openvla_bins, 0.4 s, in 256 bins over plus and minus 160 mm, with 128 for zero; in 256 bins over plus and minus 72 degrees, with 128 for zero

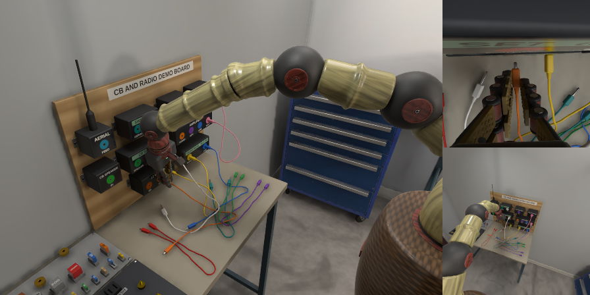R -191 114 1027, -1 64 77, 54 -65 54, 10. Camera 743, 1 -86 -52

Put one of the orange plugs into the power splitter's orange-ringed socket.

126 127 129 128 128 128 0
